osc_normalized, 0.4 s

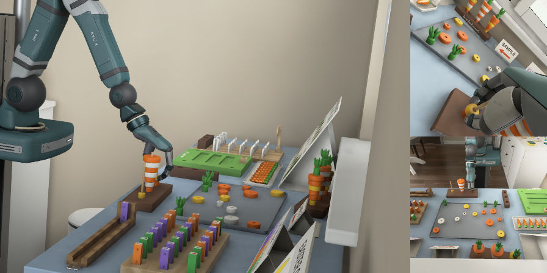R 486 -34 57, 0 0 -100, 99 -11 0, 15, tips 15 32 124, 24 63 125, 7 62 125. Base. Camera 1016 -1806 515, -22 96 -18, 97 24 10

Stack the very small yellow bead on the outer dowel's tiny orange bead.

[0.000, -0.005, -0.013, 0.000, 0.000, 0.000, 0.97, 0.000, -0.069, 0.019, 0.007, 0.029, 0.009, 0.002, 0.025, 0.012, 0.000, 0.000, 0.000]
